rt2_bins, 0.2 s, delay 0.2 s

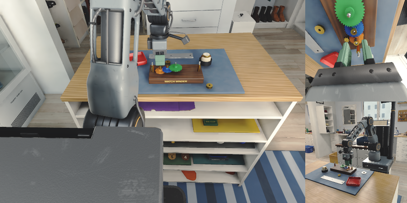R 480 -90 95, 0 0 -100, -100 -1 0, 28. Base. Camera -208 -115 503, 73 7 -68, 5 -100 -5

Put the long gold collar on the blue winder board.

0 128 128 123 128 128 128 178 128 128 128
